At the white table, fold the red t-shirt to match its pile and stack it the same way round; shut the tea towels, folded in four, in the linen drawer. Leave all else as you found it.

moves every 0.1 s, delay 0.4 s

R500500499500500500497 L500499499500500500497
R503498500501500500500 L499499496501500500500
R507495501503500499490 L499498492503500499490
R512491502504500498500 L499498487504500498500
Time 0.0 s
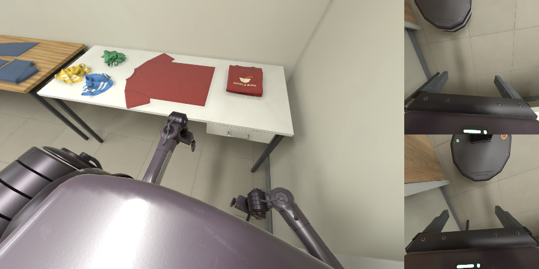C556 R549696276500600500409500542110e587616209 L475678352500600500409500542110e452625264 E525556

R517489503506500497491 L499497482506500497488
R524486505508500496500 L499496477508500496500
R531483505509500495490 L498495472509500496490
R496502499500500502500 L506499505498500502500
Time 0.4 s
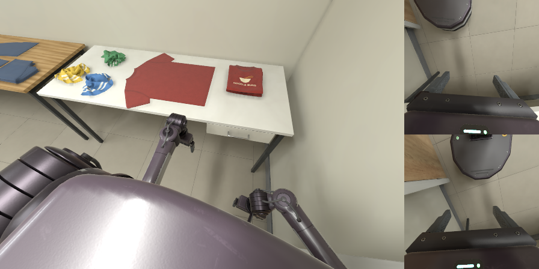C556 R551695276501600503409500542100e589615208 L475677350501600503409500542100e452625262 E525556

hold
hold
R496500501500500502500
hold
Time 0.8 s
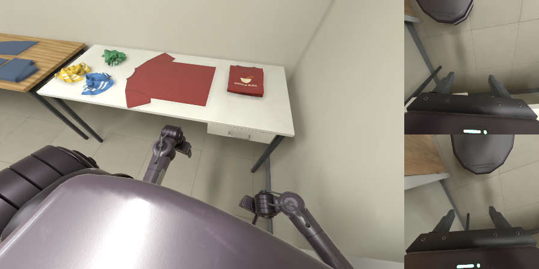C556 R556692278503600508409500542081e596612205 L475677341506599512409500542081e452623246 E525556

B500501501
hold
R500500499
hold
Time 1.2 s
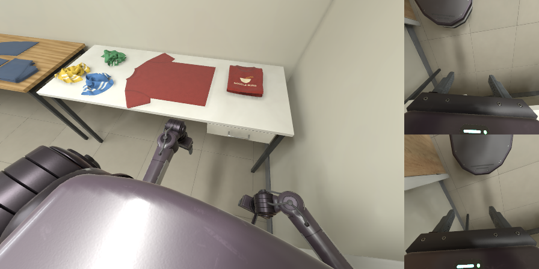C556 R554692278502600507409498542081e594613206 L476677346503600507409500542081e451624255 E525556

hold
L501499498
hold
hold
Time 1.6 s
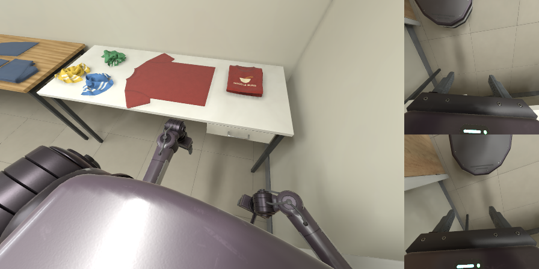C556 R554692278502600507409498542081e593613206 L475677347503600507409500542081e451624255 E525556

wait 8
E498500
E486499
E463496
E435493
E406490
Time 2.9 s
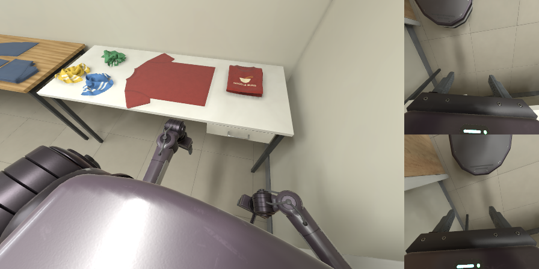C556 R553692278502600507409498542081e592613207 L475677346503600507409500542081e451624255 E525556

E380488
E359485
E344484
E336483
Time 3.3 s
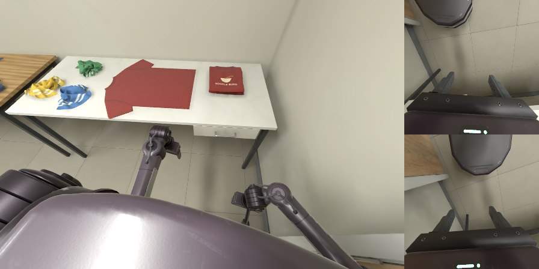C555 R544693287500600507403498525081e596614223 L455677340502600508403500525081e448625245 E515555

E334483
E340483
E352484
E371486
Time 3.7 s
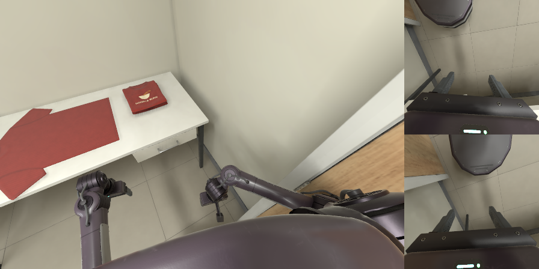C551 R505694302496600506406498465081e584615280 L402679293497600507406500465081e451626212 E479551

E395489
E423492
E454496
hold
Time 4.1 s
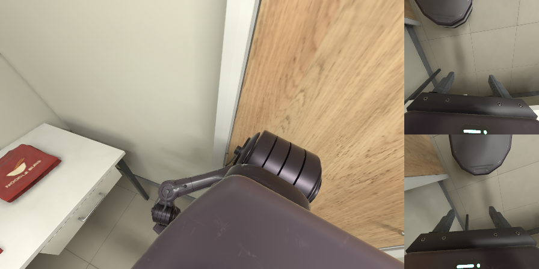C547 R460695288493600502451498413081e535616321 L386680215493600504451500413081e476627184 E440547

hold
hold
hold
hold
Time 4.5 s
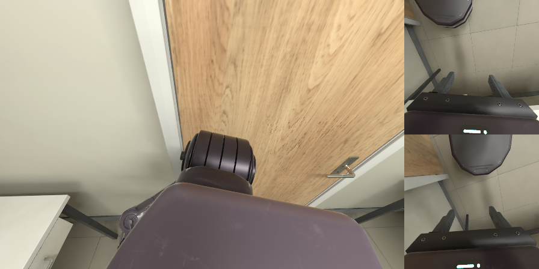C545 R444696272493600500481498402081e504617327 L398680179492600501481500402081e492628178 E421545

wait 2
Re508504494
Re516508487
Re520509483
Re520508482
Re516506485
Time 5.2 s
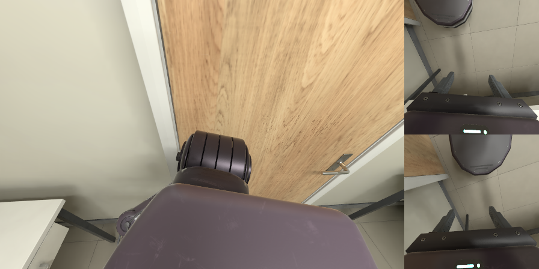C545 R444696271493600500483498402081e503617327 L398680177492600501483500401081e493628178 E420545

hold
hold
hold
hold
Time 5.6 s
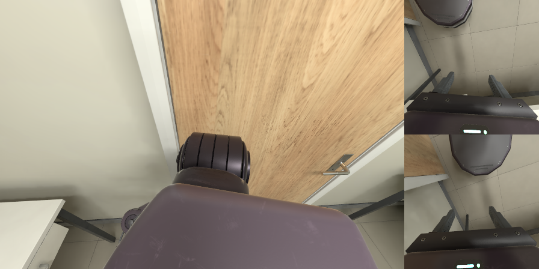C545 R444696270493600499483498401081e511620320 L398680177492600501483500401081e493628177 E420545

hold
B500502500
B499511500
B498525500
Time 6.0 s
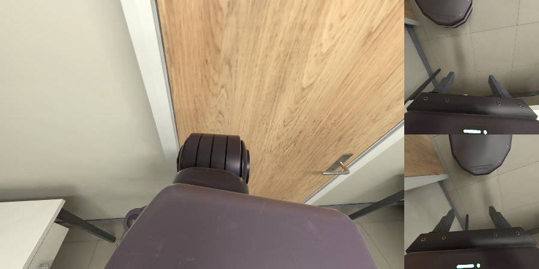C545 R444696271493600500483498402081e513621319 L398680177492600501483500401081e493628178 E420545

B496539500
B495548501
B495552501
B496551500
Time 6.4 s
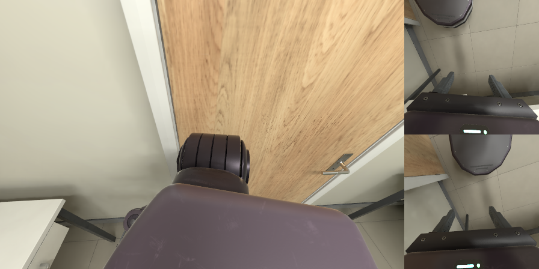C545 R444696270493600499483498402081e513621317 L398680176492600501483499401081e493628176 E420545

B496545500
B497534500
B498521500
B499509500
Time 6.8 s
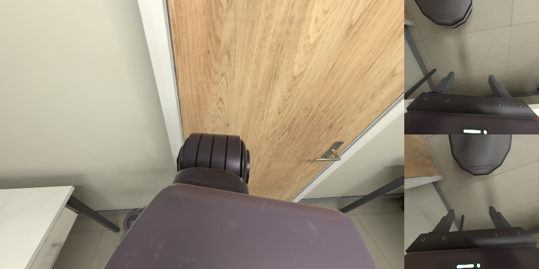C545 R444696270493600500483499401081e513621319 L398681177492600501483500401081e493628178 E420545

B500506503
B500514508
B499527513
B499538517
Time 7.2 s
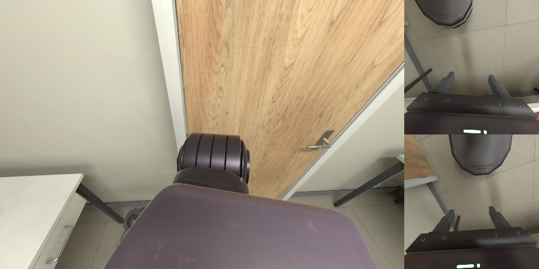C545 R444696272493600500483499402081e513621321 L398681178492600501483500401081e494628180 E420545

B498546521
B498552524
B498557526
B498559527
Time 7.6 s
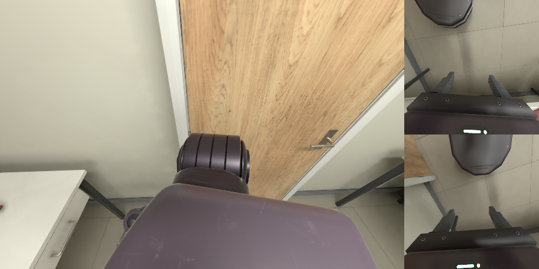C545 R443696269493600499483497402081e513620315 L398680175492600500483499402081e493627174 E420545

B497559528
B497558527
B497555526
B498550523
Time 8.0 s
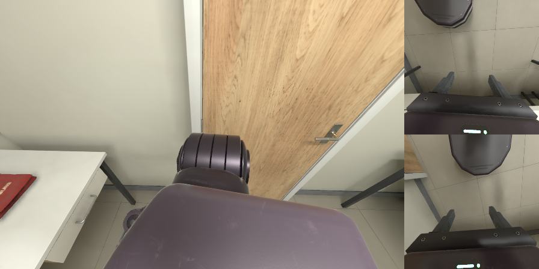C545 R444696270493600500483498402081e513621319 L398680177492600501483500401081e494628178 E420545

B498543520
B499534516
B499525512
B500515507
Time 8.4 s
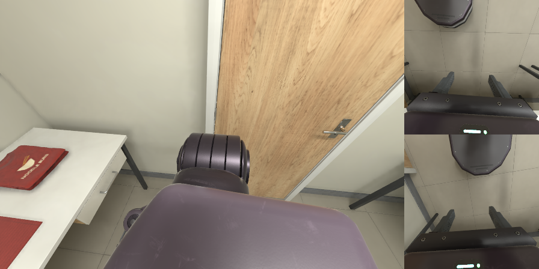C545 R444696271493600500483499402081e513621320 L399681177492600501483500401081e494628178 E420545

hold
hold
B500500500
E509501
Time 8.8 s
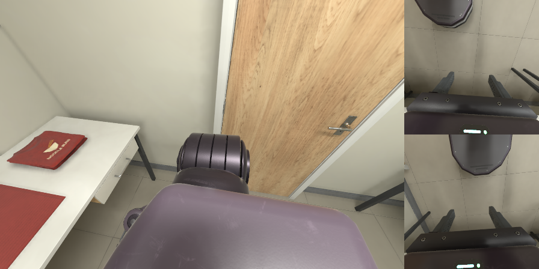C545 R444696272493600500483499402081e513621321 L399681178492600501483500401081e494628179 E420545

E531505
E561510
E593515
E620519
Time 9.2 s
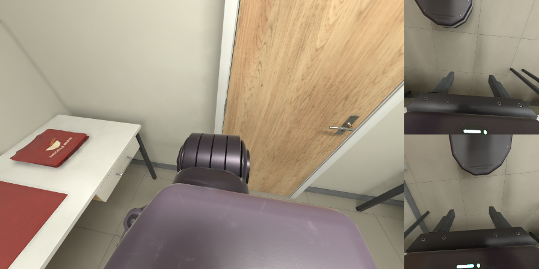C545 R444696271493600500483498402081e513621318 L398680177492600501483499401081e493628177 E420545

E640522
E652525
E654525
E645524
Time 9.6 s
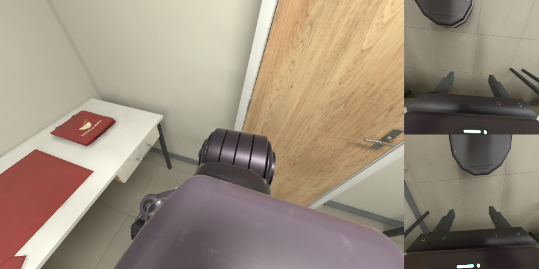C547 R454695282493600501462498408081e532620315 L389680201493600503462500408081e482627181 E432547

E627521
E601516
E569511
hold
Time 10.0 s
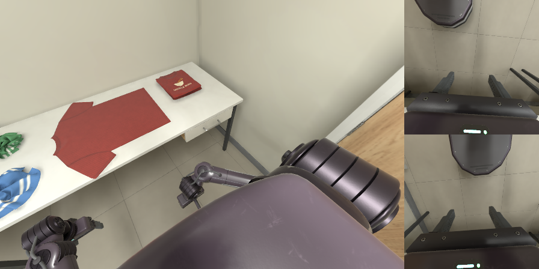C553 R493693302495600505414498448081e575618281 L392678274496600507414500448081e455625203 E469553

hold
hold
hold
hold
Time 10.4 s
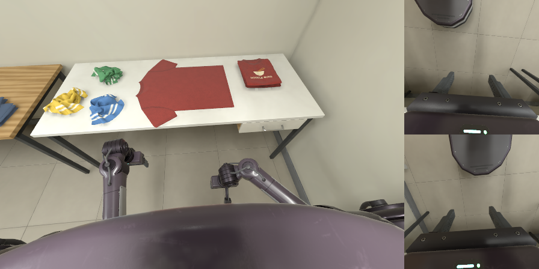C557 R526692298498600507400498494081e588617242 L424677321499600508400500494081e447624229 E497557

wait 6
R504497502502500500471 L502499495502500500471e504500498
R508493505504500500500 L503498489504500500500e506499489
R513490508506500500500 L505497482506500500500e507496477
R518488511507500500500 L507496479507500500500e507493468
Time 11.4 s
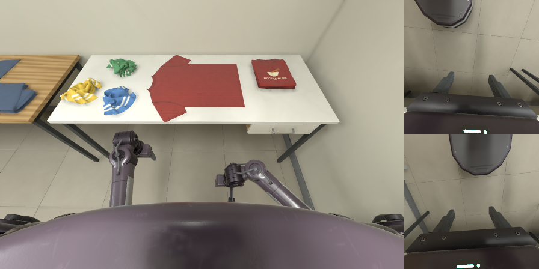C558 R529692297498600507400498500081e589617237 L429676325500600508400500500081e446624232 E500558

R523484515509500500500 L509495474509500500500e507489459
R526482517511500499500 L510494470511500500500e504484451
R527481518512500499500 L510494468512500500500e499479448
R527480519512500500500 L510495468512500500500e492474447
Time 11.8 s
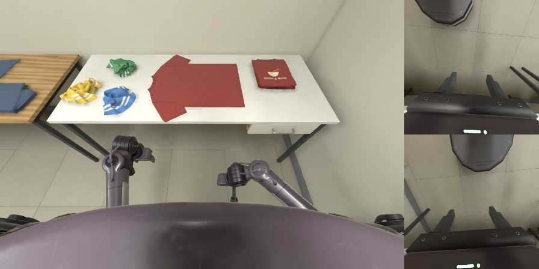C558 R533689299499599512400499500080e594614237 L431676321499599513400499500063e448623226 E500558

R527480519512500500500 L510495468511500499500e487468448
R526481519512500500500 L510495469511500499500e487464453
R523483516511500499500 L509496473510500500500e492465461
R519486513509500499500 L507496477508500500500e497470470
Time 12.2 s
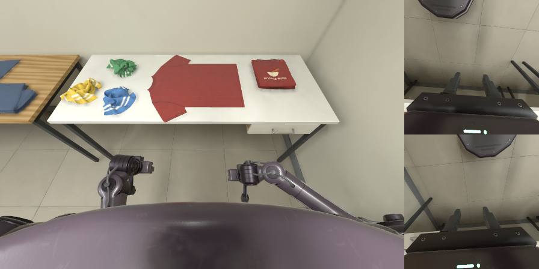C558 R543682307499596528400500500052e607604239 L434674309499596528400499500052e449616205 E500558

R514489510506500500500 L505497483506500500500
R510492507504500500500 L503498488505500500500
L501499493
R500499500501500500500
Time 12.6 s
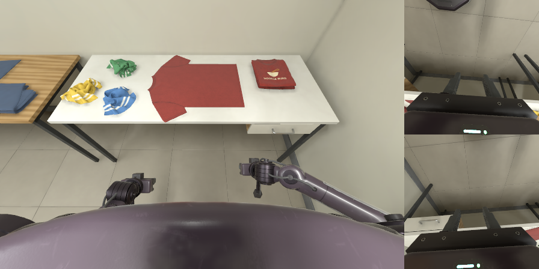C558 R555674316500590544400500500052e619590240 L439672297500590544400500500052e444601185 E500558

hold
hold
hold
L499500499
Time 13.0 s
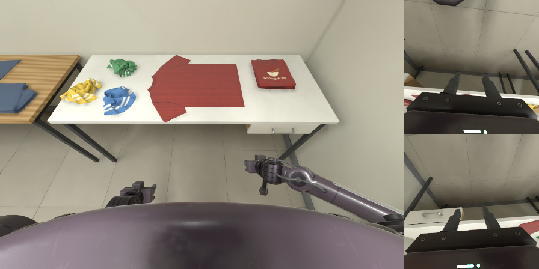C558 R559671319500587550400500500052e622585240 L441671291499587550400500499052e444593178 E500558

R499499498
hold
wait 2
R499499499 B502500500
B507500500
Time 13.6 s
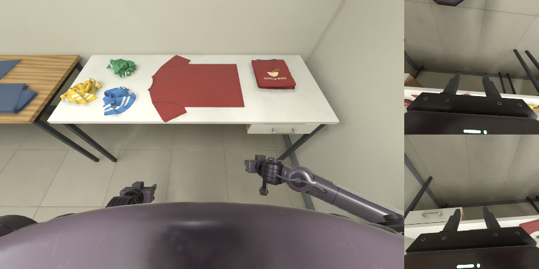C558 R559671319500587550400500500052e622585239 L441671291500587550400500499052e444593178 E500558

B514500500
B522499500
B530499500
B536499500
B542499500
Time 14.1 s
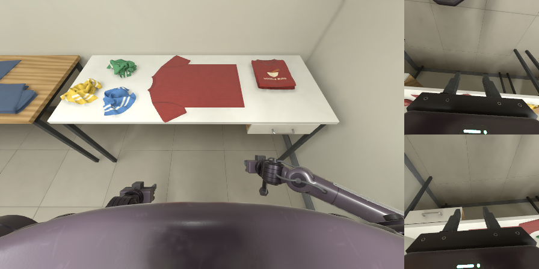C558 R559670319500586550400500500052e622585240 L441671292500587550400500499052e444593179 E500558

B547499500
B551499500
B555498499
B558498499
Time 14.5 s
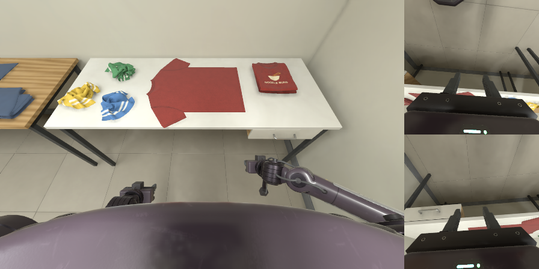C558 R559670319500587550400500500052e622585240 L441671292500587550400500499052e444593179 E500558

B559498500
B560499500
B560499500
B559499500
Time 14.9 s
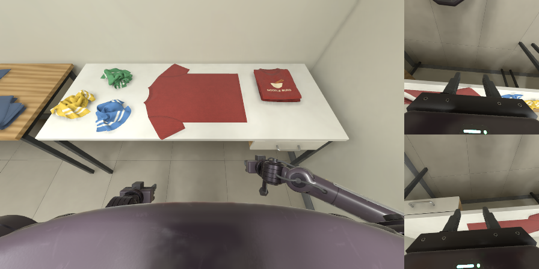C558 R559670319500587550400500500052e622585240 L441671291500587550400500499052e445593179 E500558

B556498500
B553498499
B550498499
B545499500
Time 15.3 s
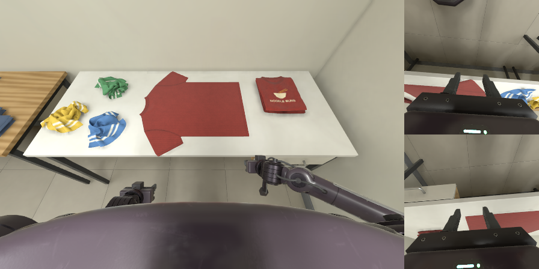C558 R559671319500587550400500500052e622585239 L441671291500587550400500499052e444593178 E500558

B539499500
B533499500
B527499500
B520500500
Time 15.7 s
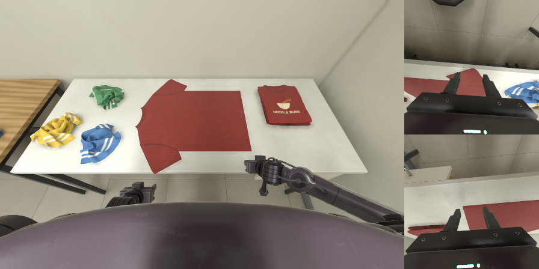C558 R559671318500587550400500500052e622585239 L441671291500587550400500499052e444593178 E500558

B512500500
hold
hold
hold
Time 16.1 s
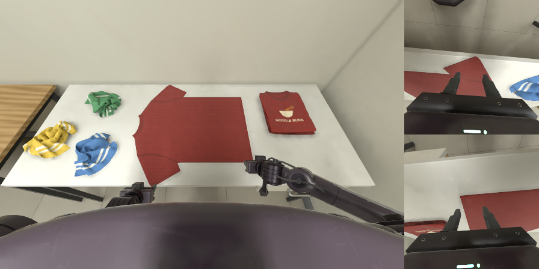C558 R559671318500587550400500500052e622585238 L441671290500587550400500499052e445593177 E500558

hold
hold
hold
hold
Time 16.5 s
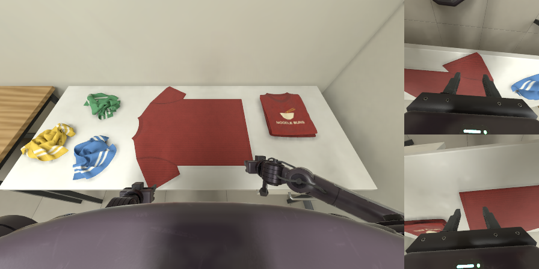C558 R559671318500587550400500500052e622585239 L441671290500587550400500499052e445593177 E500558

hold
hold
R499502501 L499503501
R500507504 L500507504
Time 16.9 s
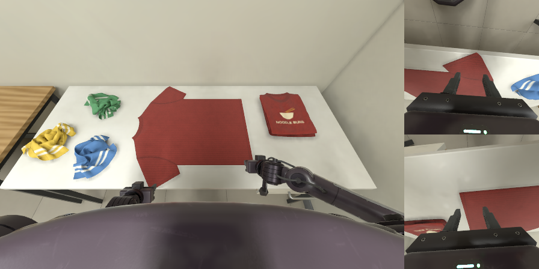C558 R559671319500587550400500500052e622585239 L441671291500587550400500499052e444593178 E500558

R500511506 L500511506
R500514508 L500514508
R500518511 L500519510
R500521512 L500522512
